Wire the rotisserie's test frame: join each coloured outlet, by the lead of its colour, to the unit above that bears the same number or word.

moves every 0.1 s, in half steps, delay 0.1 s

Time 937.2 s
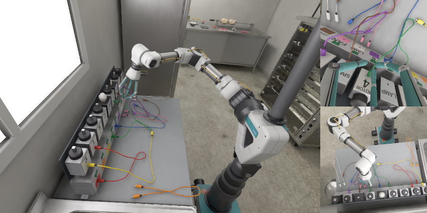C538 R457648456471596498492496400019t500474699i509506700m491506699e560591498

R523510528497544490500e502494500
R521512526497544490500
R514522519497544488500
R507534511499546488500
R500548504499546488500
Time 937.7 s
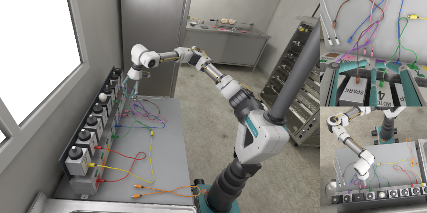C538 R462651463479598504458495409019t500474699i509506700m491506699e561590498

R496552498499544490500
R496558498497542490500
R496562498497540490500e474518481
R498574498497532492500e474524485
R500580496500522496500e483526492
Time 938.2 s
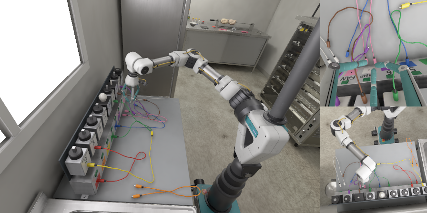C538 R462664464490599508430499428019t500474699i509506700m491506699e555593494

R502576496500512498500
R502558498
R502532498
hold
hold
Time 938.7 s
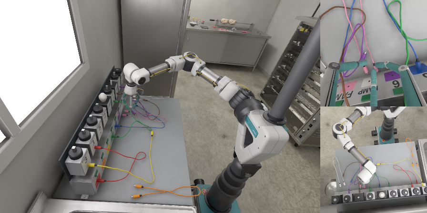C538 R462679464493599508423500436019t500474699i509506700m491506699e552598493

hold
R504516498500498500500
R504536498
R504552500
R502552504
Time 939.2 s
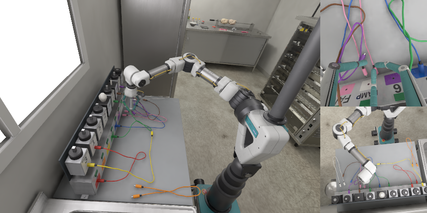C538 R462683464493599508424500435019t500474699i509506700m491506699e552600493

R508540513
R513526523
R517512528
R518506530e516502516
R515510524
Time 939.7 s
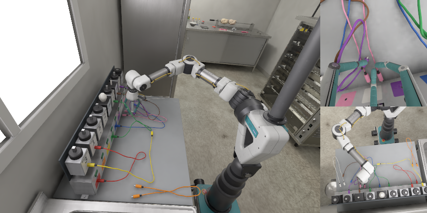C538 R464691468493599508424500435019t500474699i509506700m491506699e553604496

R510514517
R507518507
R502514502
R502508498
hold
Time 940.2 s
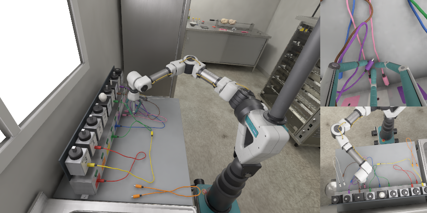C538 R465694472493599508424500435019t500474699i509506700m491506699e555605498

Rt500499500
hold
hold
R504500500t500504500i495497500m504497500
R504500502
Rt500504500i495497500m504498500
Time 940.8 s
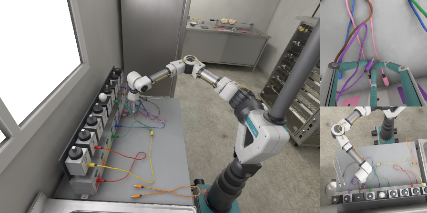C538 R465694472493599508424500435017t500474699i508505700m491505699e555605498

R502500500t500504500i495497500m505498500
Rt500504500i495497499
Rt500505500i494497499m506497499
R502494496t500500499i497499499m507497499
R501490492500502500500t500506498i490495496m509495496
